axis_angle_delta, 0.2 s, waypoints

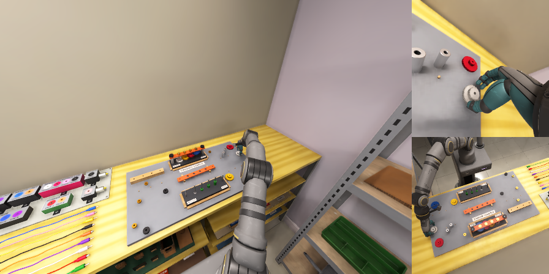R 569 -382 41, 0 0 -100, 90 -44 0, 40, tips 13 13 104, 20 66 106, 5 65 106. Base. Camera 21 120 625, 76 -35 -55, -42 -91 0

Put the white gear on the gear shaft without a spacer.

position: -0.1 0.0 -0.8; gripper: 4.0; thumb: 0.0 0.0 0.0; index: 0.0 0.0 0.0; middle: 0.0 0.0 0.0
base: 0.0 0.0 0.0
